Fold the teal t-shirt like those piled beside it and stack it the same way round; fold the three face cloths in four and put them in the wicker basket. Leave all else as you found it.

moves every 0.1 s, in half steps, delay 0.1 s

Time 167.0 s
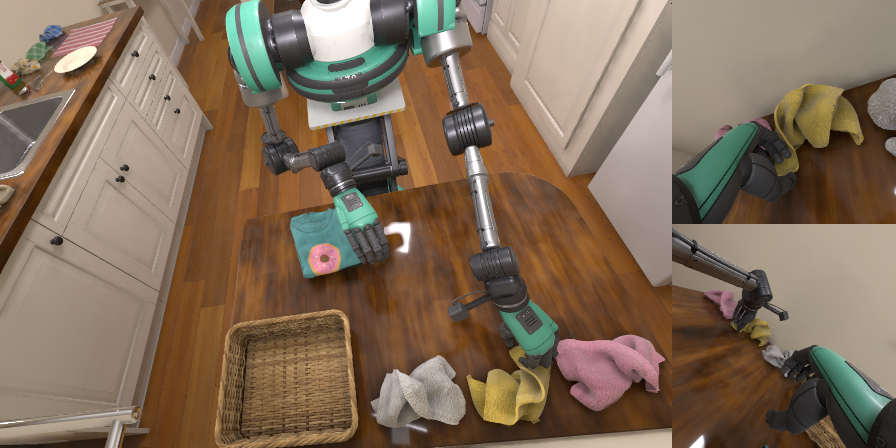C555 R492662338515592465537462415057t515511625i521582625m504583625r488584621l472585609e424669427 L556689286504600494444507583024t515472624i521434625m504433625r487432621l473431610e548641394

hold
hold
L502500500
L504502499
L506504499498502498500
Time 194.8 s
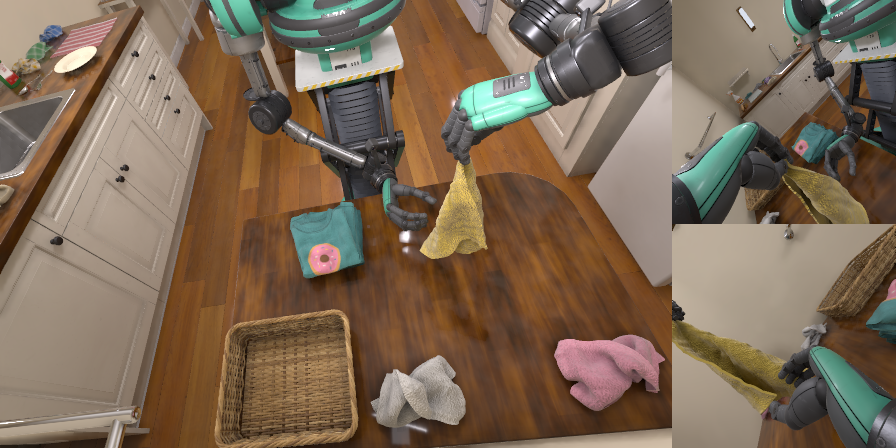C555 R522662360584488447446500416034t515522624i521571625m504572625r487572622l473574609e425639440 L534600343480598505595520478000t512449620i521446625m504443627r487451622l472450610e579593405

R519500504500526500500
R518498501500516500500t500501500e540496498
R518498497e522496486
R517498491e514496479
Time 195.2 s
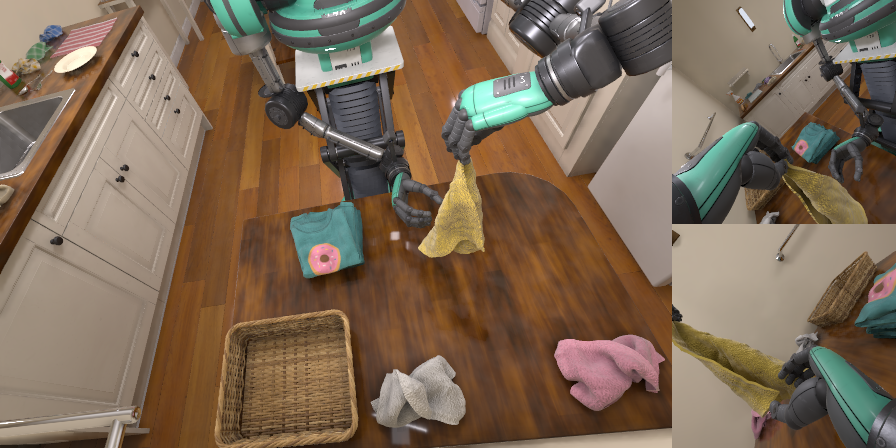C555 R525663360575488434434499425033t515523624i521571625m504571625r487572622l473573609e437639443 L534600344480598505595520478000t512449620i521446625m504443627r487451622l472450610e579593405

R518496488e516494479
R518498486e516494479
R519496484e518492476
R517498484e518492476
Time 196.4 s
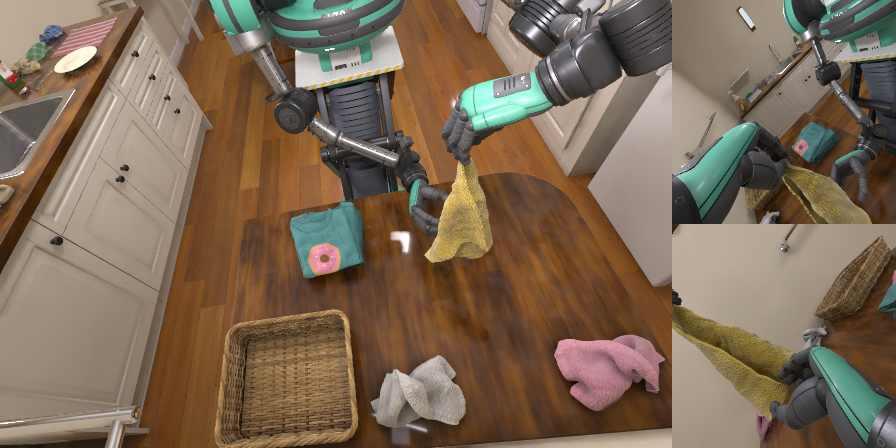C555 R534661352575488435434500425033t515523624i521571625m504571625r487572622l473573609e447635430 L534600343480598505595520478000t512449620i521446625m504443627r487451622l472450610e579593405

hold
hold
hold
hold
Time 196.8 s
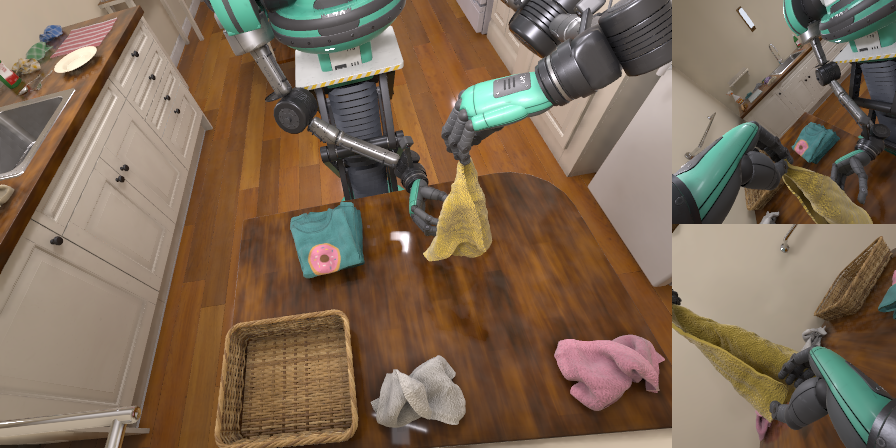C555 R534661352575488435434500425033t515523624i521571625m504571625r487572622l473573609e446635430 L534600343480598505595520478000t512449620i521446625m504443627r487451622l472450610e579593405

hold
hold
hold
hold
R502498498500496500500
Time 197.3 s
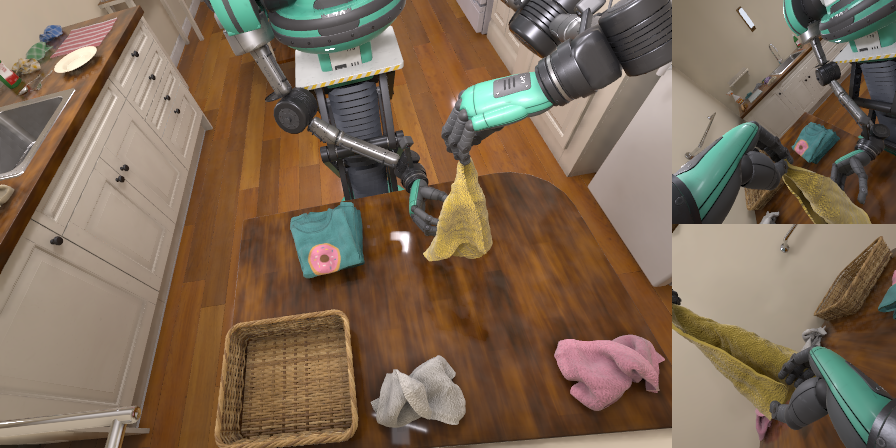C555 R534661352575488435434500425033t515523624i521571625m504571625r487572622l473573609e446635430 L534600343480598505595520478000t512449620i521446625m504443627r487451622l472450610e579593405

R501498496500492500500e485500485
R501498496500488500500e477498478
R501498496500486500500
R501498494500484500500
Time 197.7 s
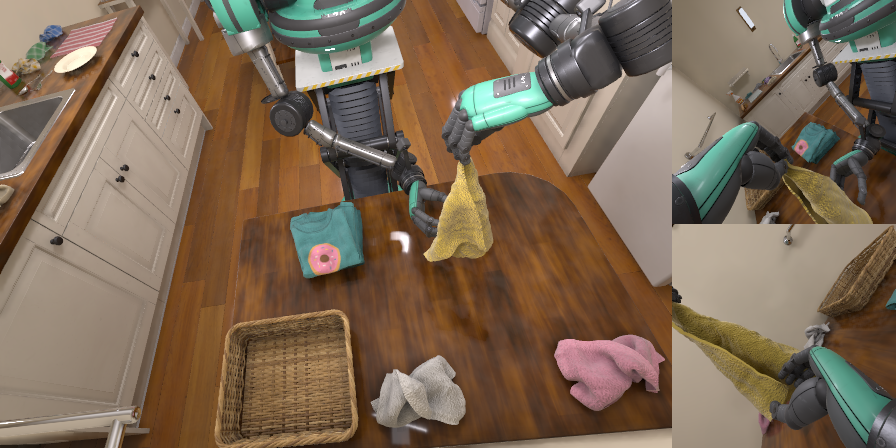C555 R535661351579488440439500421033t515523624i521571625m504571625r487572622l473573609e444635428 L534600343480598505595520478000t512449620i521446625m504443627r487451622l472450610e579593405

R501498494500482500500
R503498493500482500500
R503498493500482500500
R503498493502482500500e477494476
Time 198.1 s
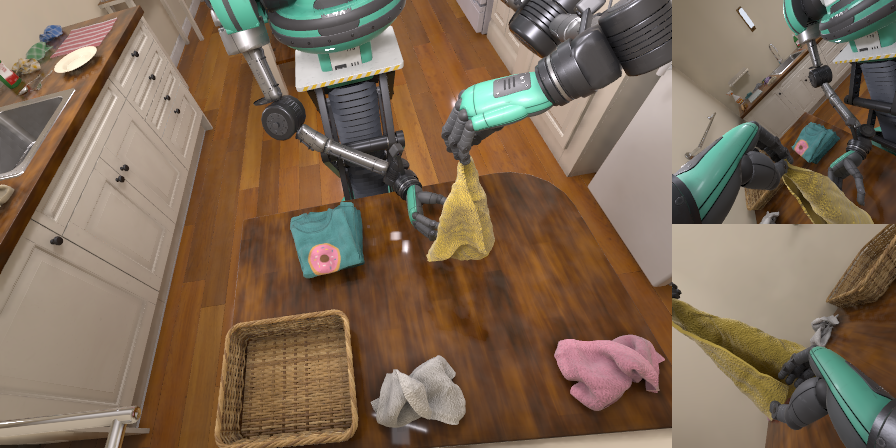C555 R535661350586488450450500414033t515523624i521571625m504571625r487572622l473573609e439634425 L534600343480598505595520478000t512449620i521446625m504443627r487451622l472450610e579593405

R499500494502484500500
R501498496500488500500
R501498496500490500500
hold
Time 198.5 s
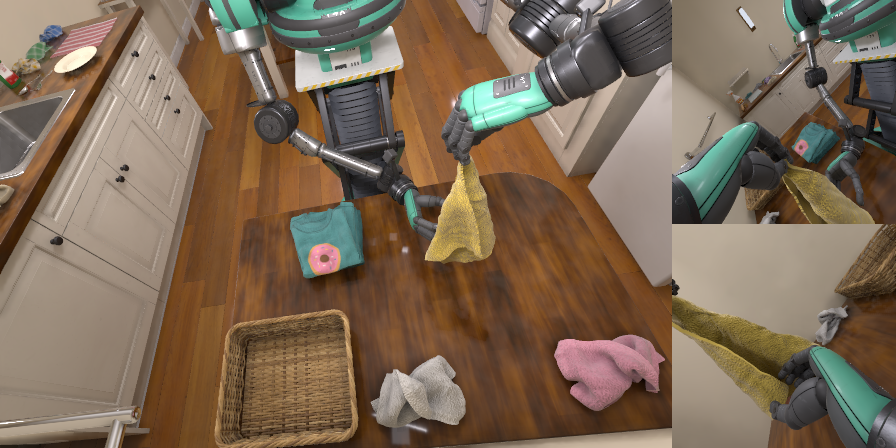C555 R536661349590488459459500409033t515523624i521571625m504571625r487572622l473573609e435633421 L534600343480598505595520478000t512449620i521446625m504443627r487451622l472450610e579593405

hold
hold
hold
hold
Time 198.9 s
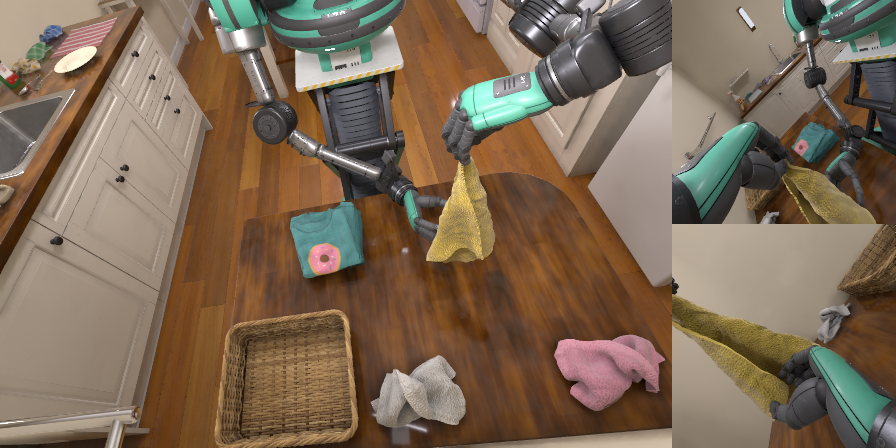C555 R536661349591488461461501408033t515523624i521571625m504571625r487572622l473573609e434633420 L534600343480598505595520478000t512449620i521446625m504443627r487451622l472450610e579593405

hold
hold
hold
hold
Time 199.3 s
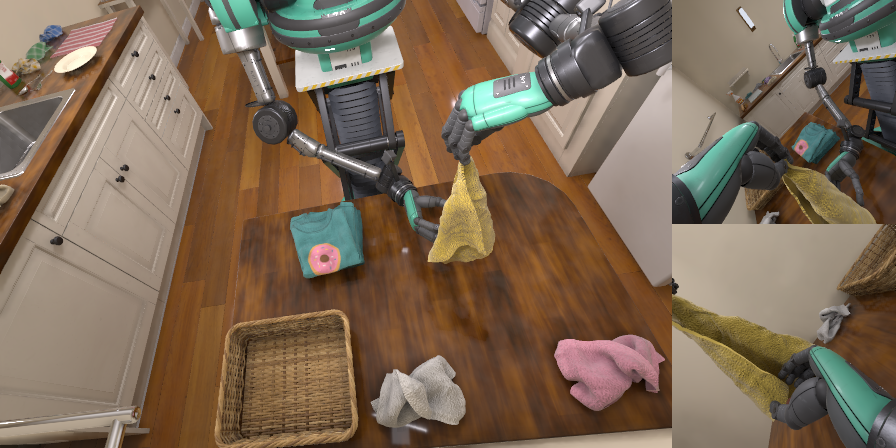C555 R536661349591488461460501408033t515523624i521571625m504571625r487572622l473573609e434633420 L534600343480598505595520478000t512449620i521446625m504443627r487451622l472450610e579593405

hold
hold
hold
hold
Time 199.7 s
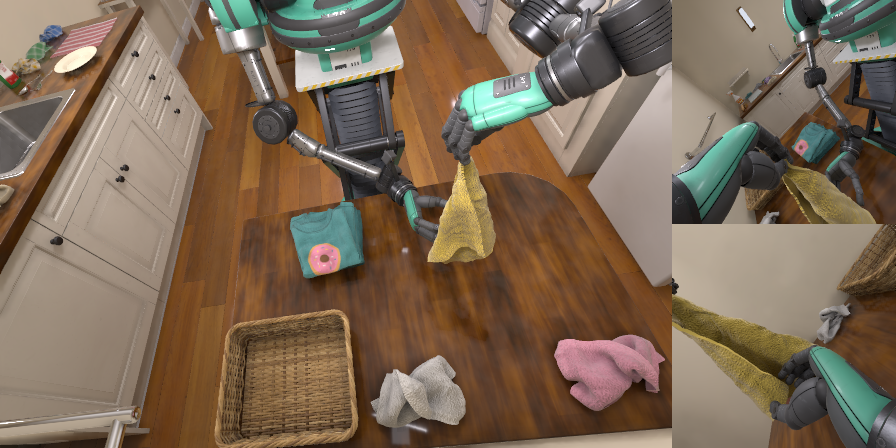C555 R536661349591488461460501408033t515523624i521571625m504571625r487572622l473573609e434633420 L534600343480598505595520478000t512449620i521446625m504443627r487451622l472450610e579593405

hold
hold
hold
hold
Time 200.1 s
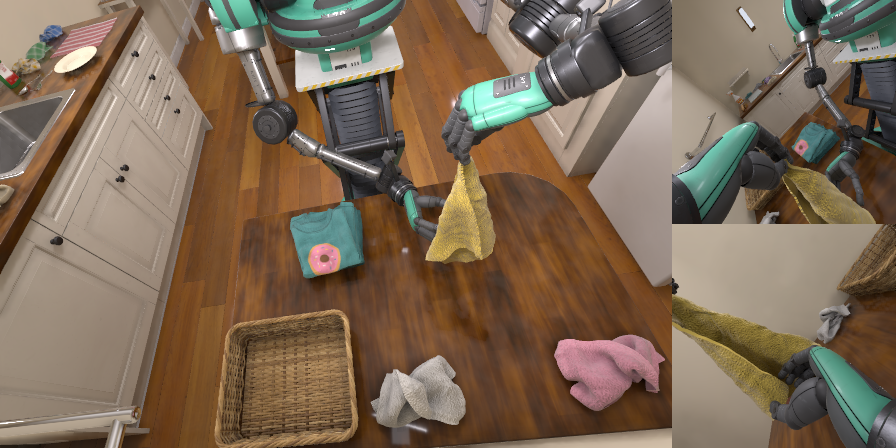C555 R536661349591488461460501408033t515523624i521571625m504571625r487572622l473573609e434633420 L534600343480598505595520478000t512449620i521446625m504443627r487451622l472450610e579593405

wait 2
Rr500498500l500498500
R500498502t500505500i500497500m500499500r500494500l500494500
R503498504t500501500i500498500m500498500r500498500l500498500
R503498506t500505500i500497500r500495500l500496500
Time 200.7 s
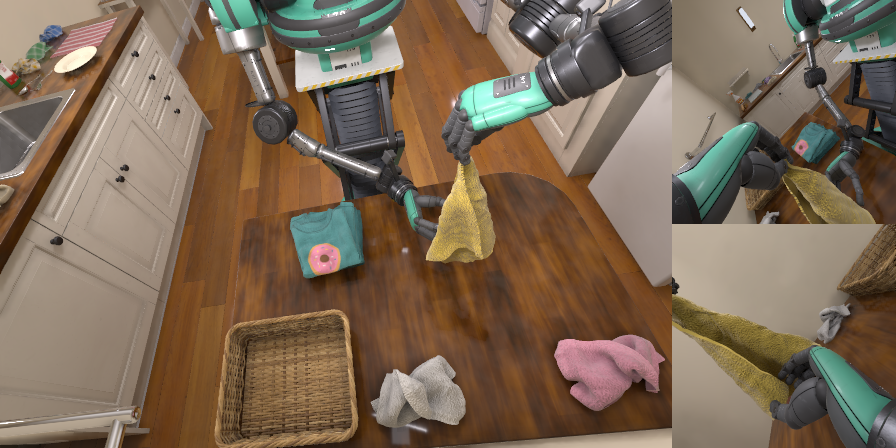C555 R536661349591488461460501408030t515525624i521570625m504570625r487568622l473570609e434633420 L534600343480598505595520478000t512449620i521446625m504443627r487451622l472450610e579593405

R503498506t501512497i500493498m500496499r500496500l500497500
R503496506t500499500i500499500m500499500r500498500l500498500
Rt500505499i500496500m500498500r500497500l500497500
R503498504t501509497i500495499m500497499l500497500
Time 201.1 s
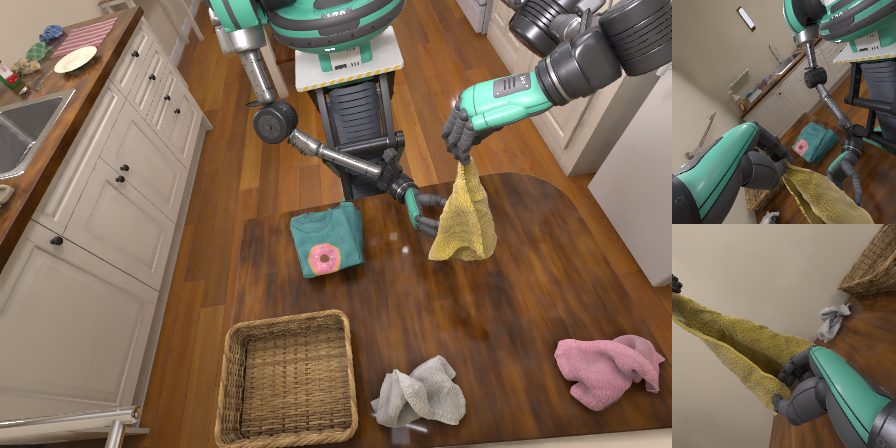C555 R537660350591488461460501408021t515530623i521566625m504567625r487565622l472567609e434633420 L534600343480598505595520478000t512449620i521446625m504443627r487451622l472450610e579593405

R503498504t502519494i500490497m500494498r500497500
R503498504t501515495r500497500l500498500
Rt500506499i500496499m500497500l500498500
Rt500501501i499497500r500498500
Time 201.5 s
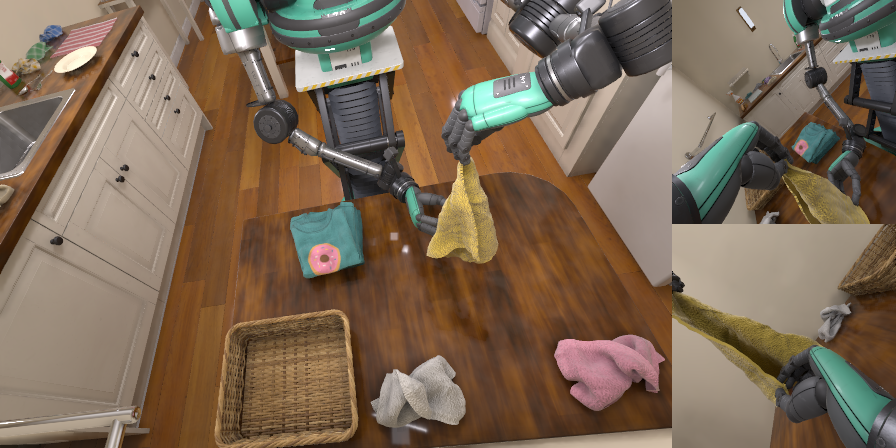C555 R537660351591488461460501408005t515541620i521561624m504562623r487562622l472564609e434633421 L534600343480598505595520478000t512449620i521446625m504443627r487451622l472450610e579593405

Rt501498501i499498500m500500501l500498500
Rt501497501r500498500l500498500
Rt500497501i500499500r500497500l500497500
Rt500495502m500500501
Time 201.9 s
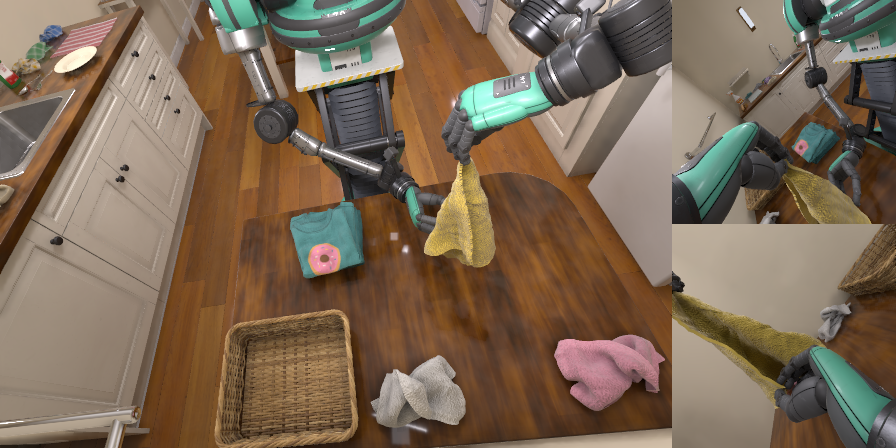C555 R537660351591488461460501408007t516539622i520560624m504562624r487560622l472562609e434633421 L534600343480598505595520478000t512449620i521446625m504443627r487451622l472450610e579593405

Ri501501501
Rt500496502
Rt499493501i500505501m500503500r500508500l500508500
hold
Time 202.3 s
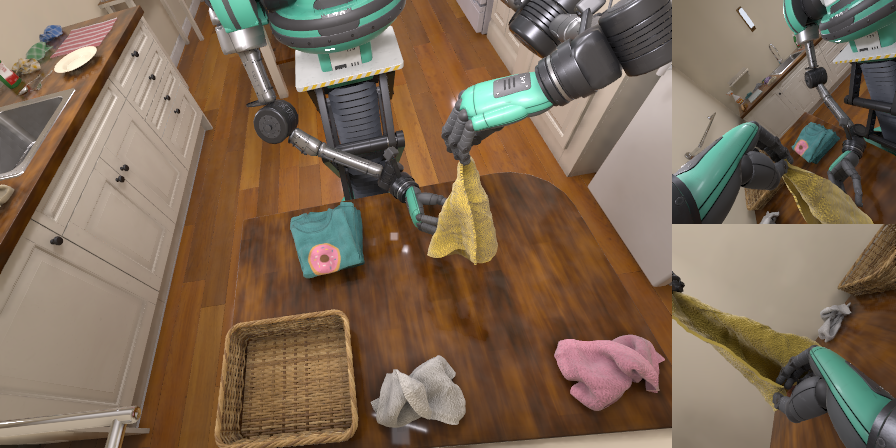C555 R537660351591488461460501408013t515534624i521561625m504562625r487558622l472560609e434633421 L534600343480598505595520478000t512449620i521446625m504443627r487451622l472450610e579593405

hold
Rt500498500
hold
Rt500501500i500499500r500499500l500499500
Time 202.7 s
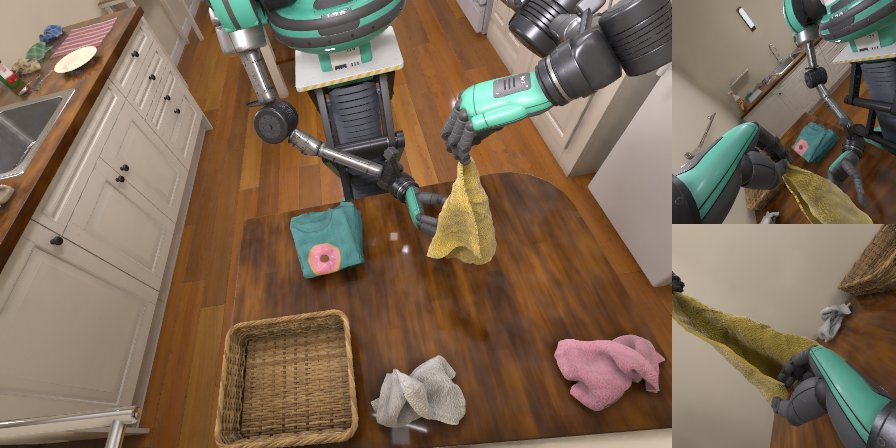C555 R537660351591488461460501408021t515529624i521565625m504565625r487566622l472568609e434633421 L534600343480598505595520478000t512449620i521446625m504443627r487451622l472450610e579593405

Rt500503500i500498500r500495500l500495500
Rt501507499i500496499m500499500r500494500l500494500
Rt500501500i500499500r500497500l500497500
Rt501508498i500495499m500497500r500497500l501497500
